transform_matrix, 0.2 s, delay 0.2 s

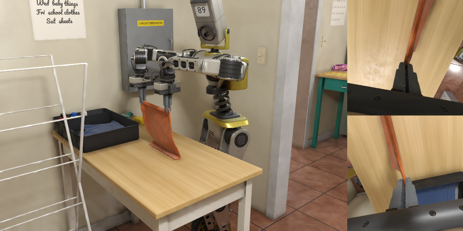R 445 15 250, -1 1 -100, 97 26 -1, 4. L 391 214 252, 0 -1 -100, -97 -26 0, 3. Base. Camera 901 1529 631, -36 -89 -28, -92 38 -1
right matrix: -0.256 0.967 -0.009 0.445 0.967 0.256 0.012 0.015 0.013 -0.005 -1.000 0.250; gripper: 0.004
left matrix: 0.259 -0.966 -0.001 0.391 -0.966 -0.259 -0.009 0.214 0.009 0.003 -1.000 0.252; gripper: 0.003
base: 0.000 0.000 0.000

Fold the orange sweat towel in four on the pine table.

right matrix: -0.251 0.968 -0.001 0.482 0.968 0.251 0.001 0.022 0.001 -0.001 -1.000 0.222; gripper: 0.000
left matrix: 0.263 -0.965 -0.002 0.427 -0.965 -0.263 0.004 0.226 -0.004 0.001 -1.000 0.222; gripper: 0.000
